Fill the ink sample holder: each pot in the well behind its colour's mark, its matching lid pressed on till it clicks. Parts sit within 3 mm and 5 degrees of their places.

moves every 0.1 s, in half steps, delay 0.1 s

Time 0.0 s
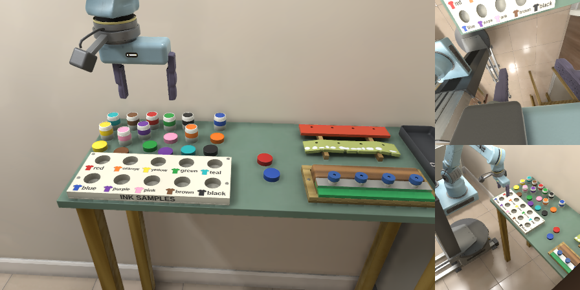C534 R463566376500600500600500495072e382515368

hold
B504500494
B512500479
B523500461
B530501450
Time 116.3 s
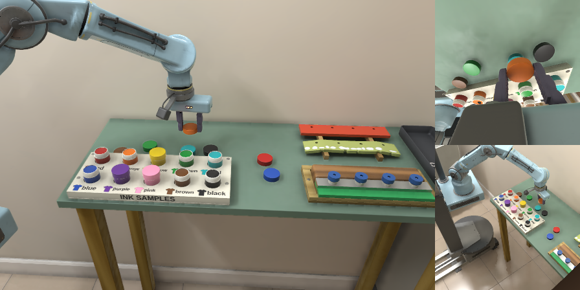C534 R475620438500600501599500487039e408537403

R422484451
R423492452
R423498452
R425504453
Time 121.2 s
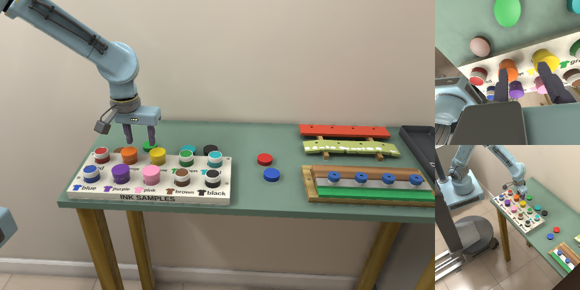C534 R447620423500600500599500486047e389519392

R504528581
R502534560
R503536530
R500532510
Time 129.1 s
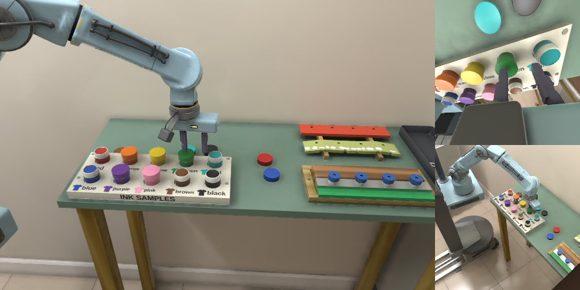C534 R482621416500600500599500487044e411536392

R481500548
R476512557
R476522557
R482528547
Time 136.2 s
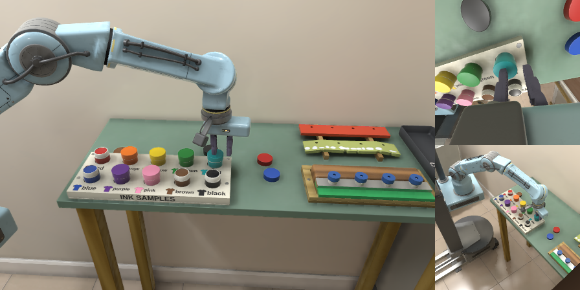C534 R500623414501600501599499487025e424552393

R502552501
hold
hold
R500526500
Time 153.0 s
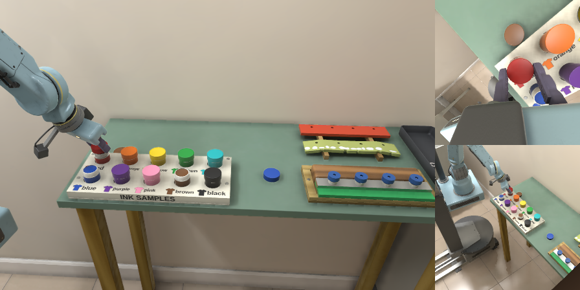C534 R424622420522590538586500449040e375510370

R500516500
R501512498
hold
R500502500
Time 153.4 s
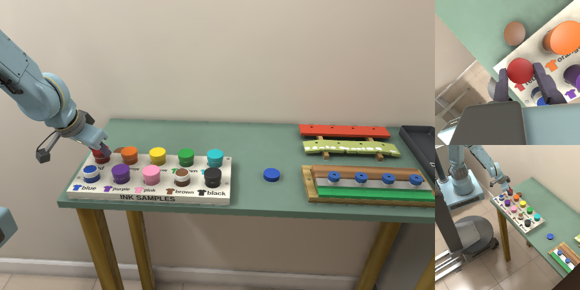C534 R424624420522590538586500449040e378511369

hold
hold
R500500500
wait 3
R500500500500500500510
R500500500500500500506
hold
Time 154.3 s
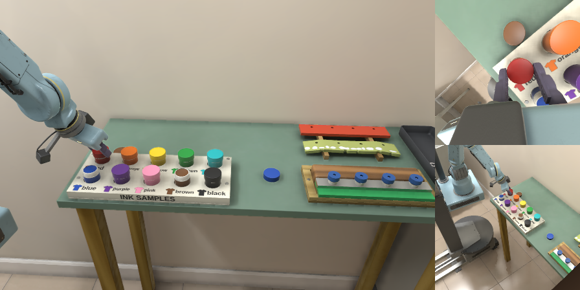C534 R424624420522590538586500449040e378511369

hold
R500494500
R498476503
R504468501
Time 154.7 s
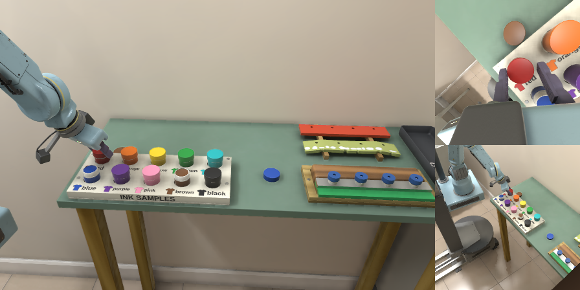C534 R424624420522590538586500449046e377511369

R526480492
R539498485500500500479
R528506489
R511512496
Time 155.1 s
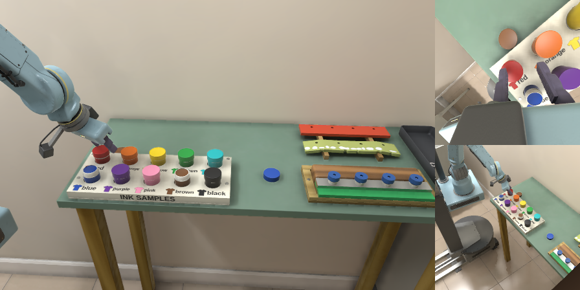C534 R428620419522590538586500449043e375510370

R504518498
R501522498
R500526500
R500530500
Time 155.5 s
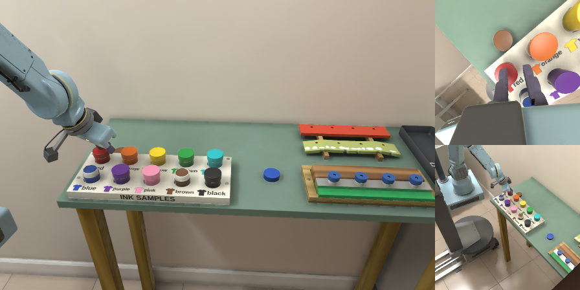C534 R430622418523590538586499449025e378511369

hold
hold
R500514500
R500500500
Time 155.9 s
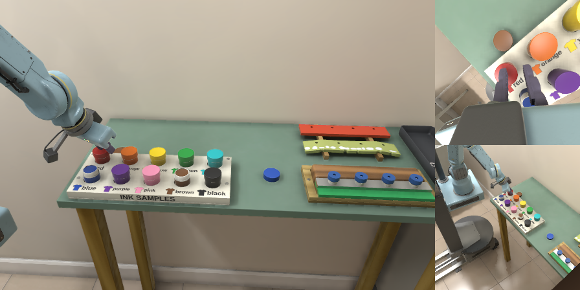C534 R430622418523589539586499449025e378511368

R502490501498500503500
R500482503496498502521
R500480510490496503500
R499484517485492506500
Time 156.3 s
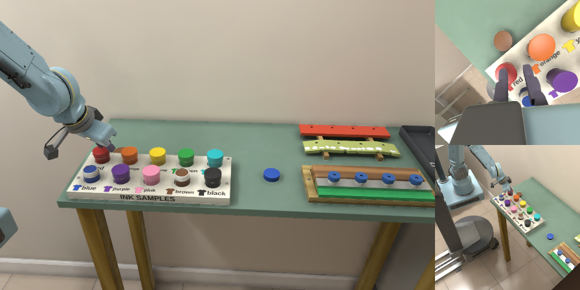C534 R430620418521590537586500450025e375511370

R501492526480488510500
R501498528474486511500
R503504532469486511500
R503512532469486511500
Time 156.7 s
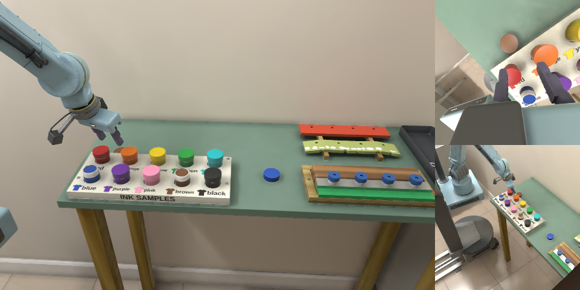C534 R430618423513596525590499457046e374510380

R503520530473486512500
R501526526477486510500
R501534521482490507500
R500536513488494506500
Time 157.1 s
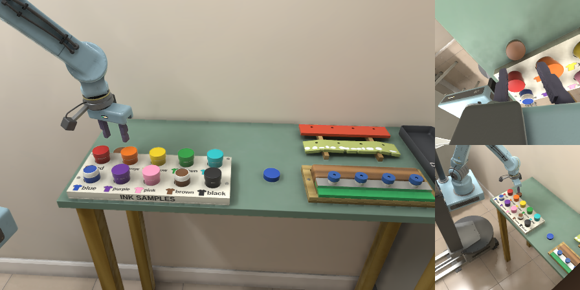C534 R430623430502600504595499468046e383516393

R501534506
R499530502
R500518500
hold
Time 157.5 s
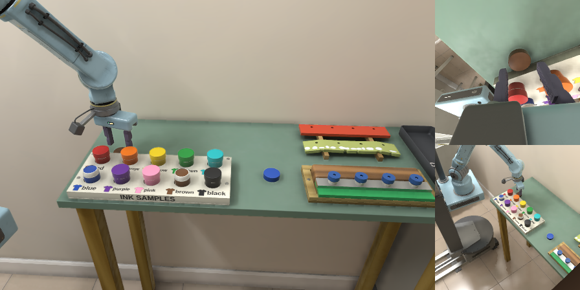C534 R431629432500600500595500470046e386519396

R500500500
hold
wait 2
R500510500
R498520499
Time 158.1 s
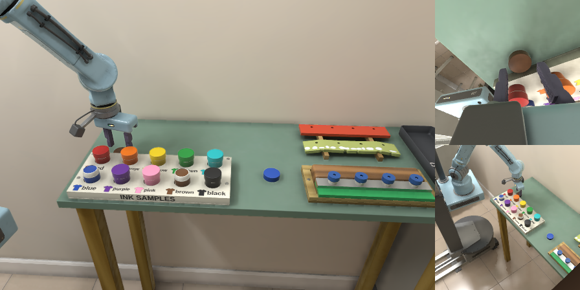C534 R431630432500600500595500469046e387519396

R500528500
R500526500
R502518501
R500508500
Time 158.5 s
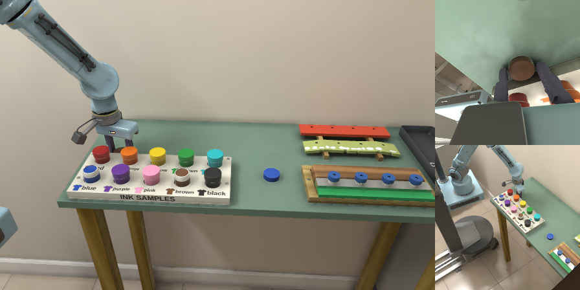C534 R430635431500600500595500469046e389521398

hold
hold
R500500500500500500492
hold
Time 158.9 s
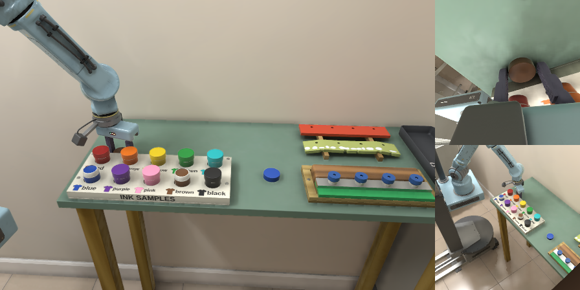C534 R431636431500600500595500469045e390521398

R503500500
R503500500500500500495
hold
hold
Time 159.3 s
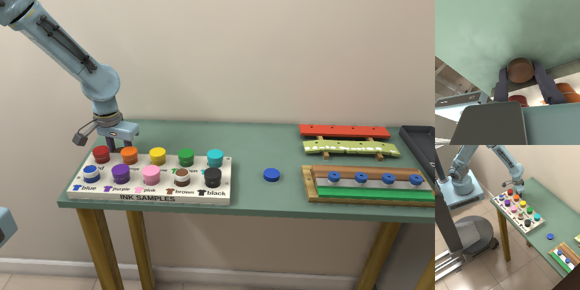C534 R431636431500600500595500469040e390521398

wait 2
R500496500
R500476500
R501452498
R510436490498498499500
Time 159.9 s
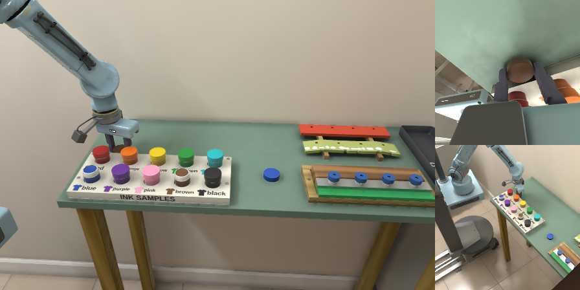C534 R431632431500600500595500469040e389521397

R525430481500496500500
R544440465500494500500
R559452455499492502500
R574466446499490502500
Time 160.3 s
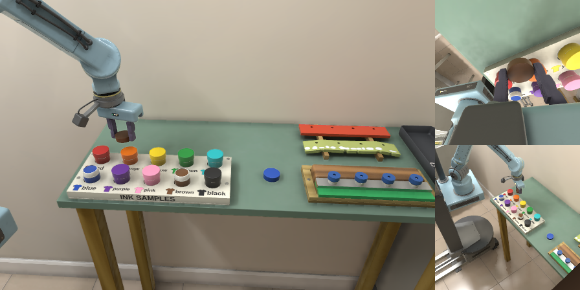C534 R440617425500600500596500474040e385516390

R580480440500490500500
R584490436500490500500
R584498436500488500500e550524468
R583508437500488500500
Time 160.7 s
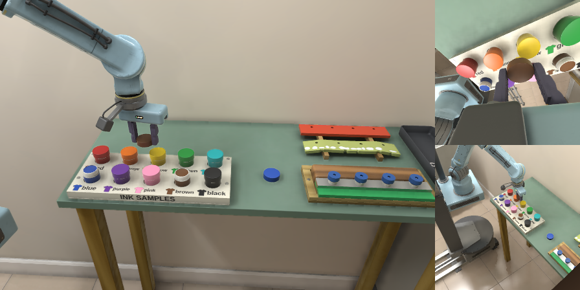C534 R455614413499600500598501480040e391519386

R583512437500490497500
R570516448500492497500
R558518456500492500500
R540518470500494500500
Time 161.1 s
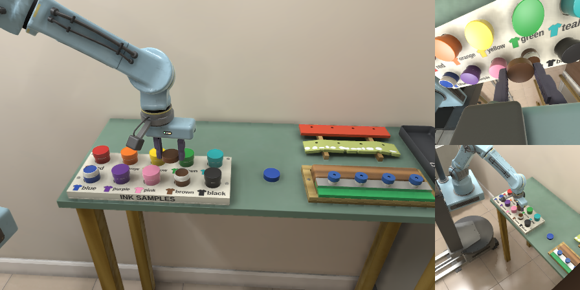C534 R471617400500600500599500488040e401525380

R526516482
R510510493
R504510498
hold
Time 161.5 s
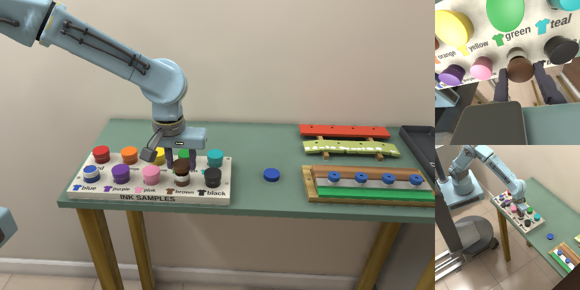C534 R476620397500600500599500490040e407529378

hold
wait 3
R498508499
R498516499
R500518500
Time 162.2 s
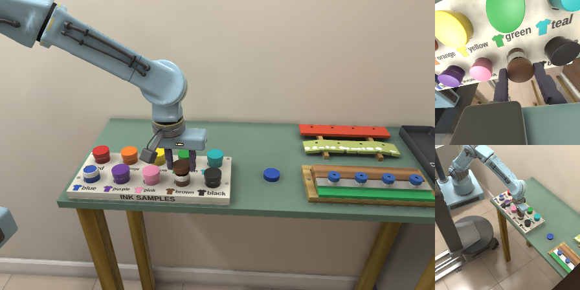C534 R476621397500600500599500490040e407529378

R502516501
R499514502
R500512500
R500506500
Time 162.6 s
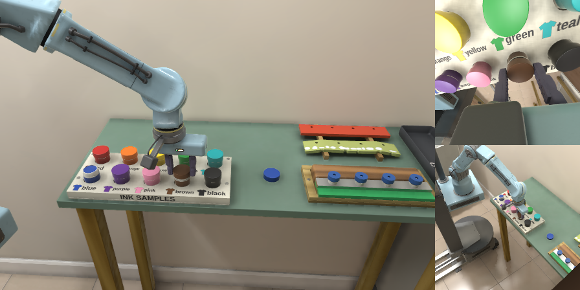C534 R476625397500600500599500490040e408531378

hold
hold
R500502500500498500510
R500502500500498500506
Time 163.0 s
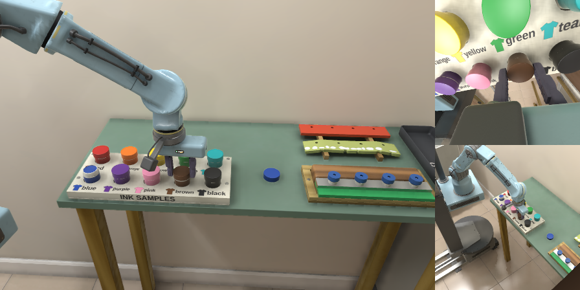C534 R476625397500600500599500490040e409531378

hold
hold
R500490500
R497472500
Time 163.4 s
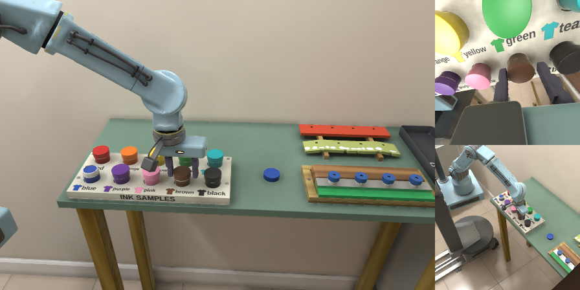C534 R476626397500600500600500491046e409531378

R508466499
R531482499
R540500497500500500479
R525510497
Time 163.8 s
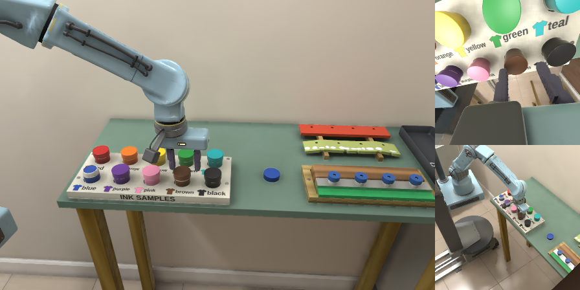C534 R478621397500600500600500491046e409531378

R510514497
R503524500
R502528501
R502538501
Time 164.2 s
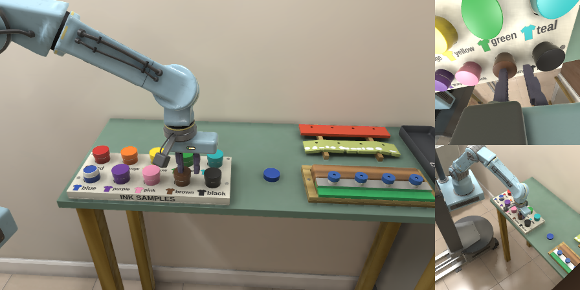C534 R482623396501600500600499491025e411533378

R502542501
hold
hold
R502520501
R502502501
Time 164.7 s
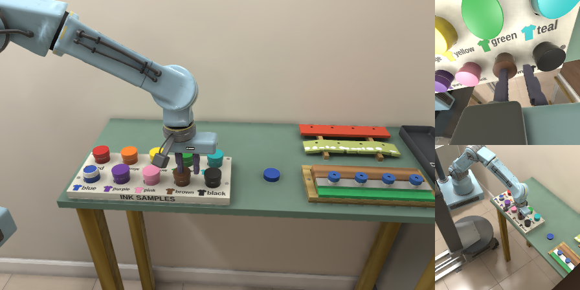C534 R482623396501600500600499491025e412533378

R502494501
R503488502500502500521
R512486504504504498500
R526488509510508497500
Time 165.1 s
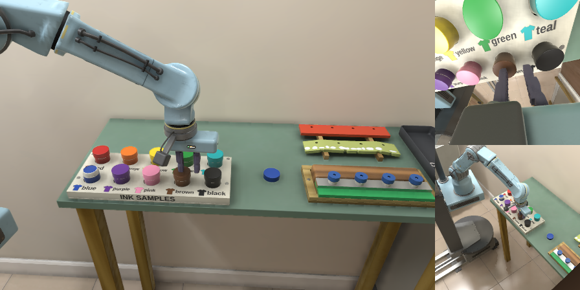C534 R482621397500600500599500490025e411534378

R545492514514512495500
R561494522518516493500
R576500525523522493500
R585504527526524492500
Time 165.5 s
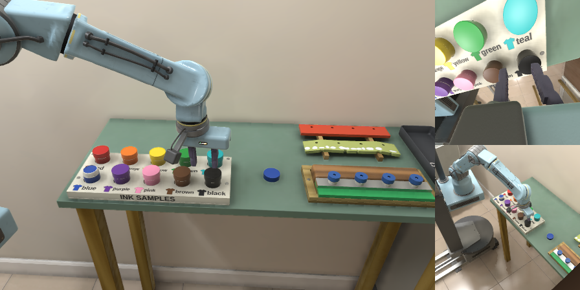C534 R491620400504600509598498482043e415538377

R588510527527524491500
R588514529527524491500
R588518529527524491500
R587524528527524491500
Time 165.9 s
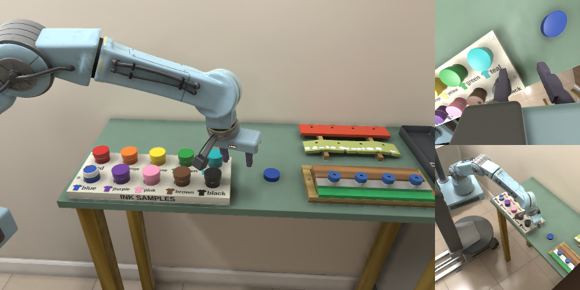C534 R510621405513595527593497464046e426551375

R576524522524522491500
R564522518519518492500
R545520514514512495500
R526516509508508496500
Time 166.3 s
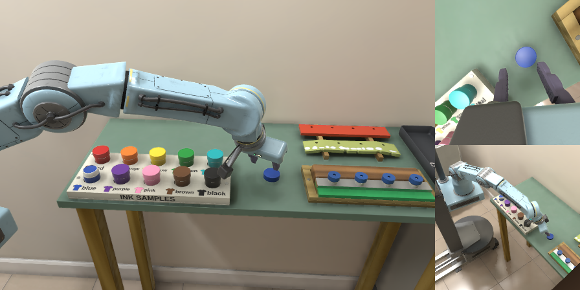C534 R526626410524589540586499449046e434567376

R513510502504504498500
hold
hold
hold
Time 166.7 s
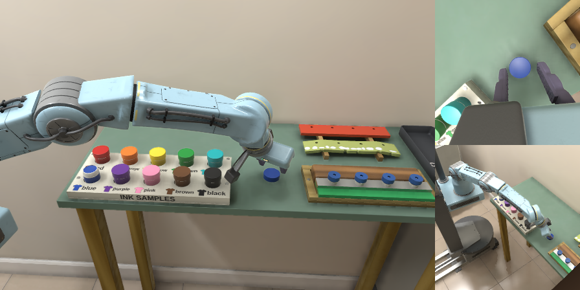C534 R530629412527587542584500446046e437573376

hold
R500500500
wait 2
R499510502
R499522502
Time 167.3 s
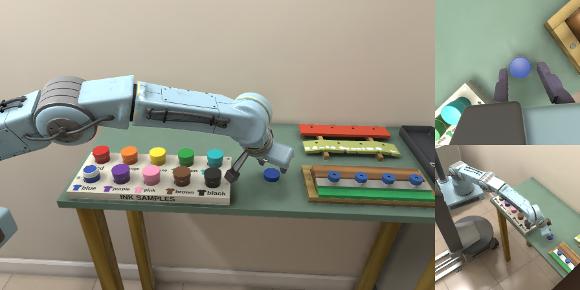C534 R530629412527587542584500446046e436573376

R500530500
R502530501
R502520501
hold
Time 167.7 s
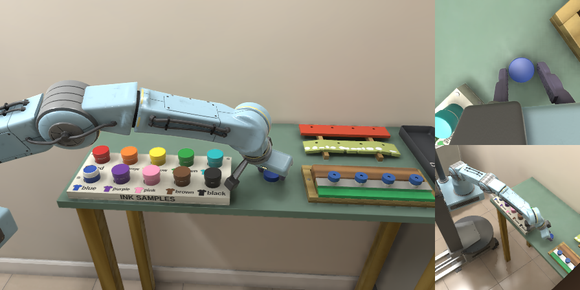C534 R530635412527587542584500446046e437575376

R501500498
R501500498500500500492
hold
hold
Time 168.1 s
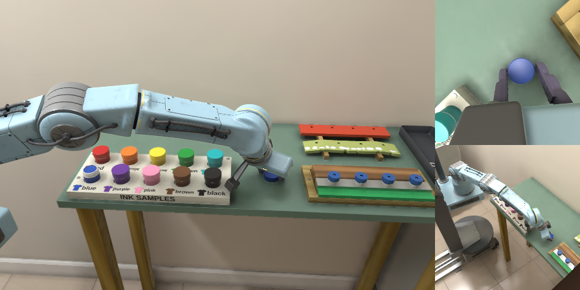C534 R530635412527587542584500446040e437575376

R500500500500500500495
hold
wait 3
R500498500
R496484499
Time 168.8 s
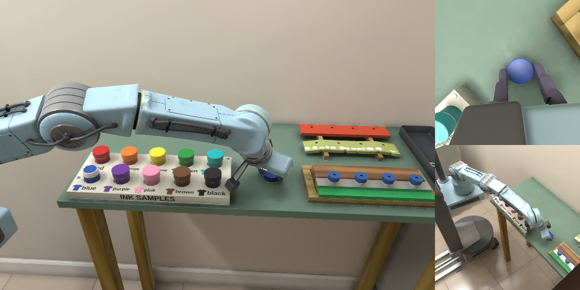C534 R530635412527587542584500446040e437575376

R488468499
R471456495500496500500
R452454494500492500500
R429454491500490500500
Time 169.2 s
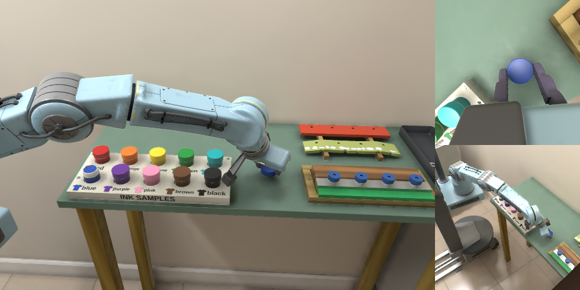C534 R527629411526587543585500447040e435568375

R413460489500488500500
R403466489500486500500
R396470489499484502500
R391474488499484502500
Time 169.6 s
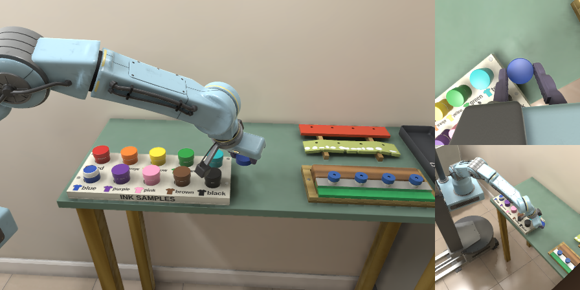C534 R510620409523586545589500454040e424547367

R394480487500484500500
R394484487500484500500
R395486486499484502500e439448464
R397490487499486502500e440454467
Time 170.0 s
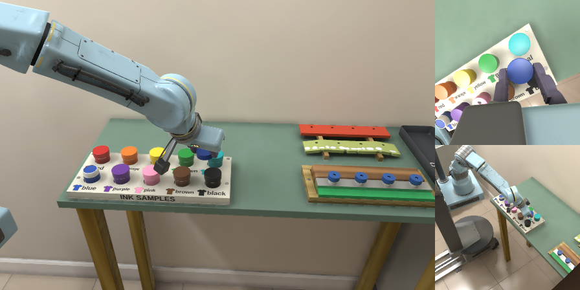C534 R486616407518586547594499465040e409532360

R395494486502486501500e439456474
R394498487502484501500e439460478
R394500487499484502500e439464481
R394502487499484502500e439468484
